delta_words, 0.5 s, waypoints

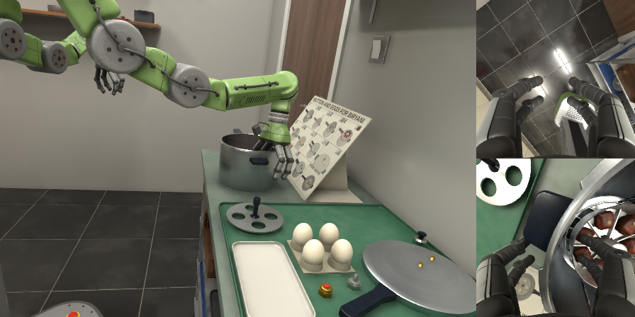R 129 340 882, -6 99 -16, -62 9 78, 74, tips 18 -45 146, 18 45 146, -18 45 147, -18 -45 146. L -518 216 1344, 8 98 19, 91 0 -41, 40, tips 18 28 147, 18 -28 146, -18 -28 146, -18 28 146. Base. Camera 409, 3 33 94, 99 -10 0

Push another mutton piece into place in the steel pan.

R left 1 down 1 away 3 tipaway 0 open 1t500500500i500500500m500501500r500500500 L right 0 tipaway 0 open 1t500500500i500500500m500500500r500500500 B500500500
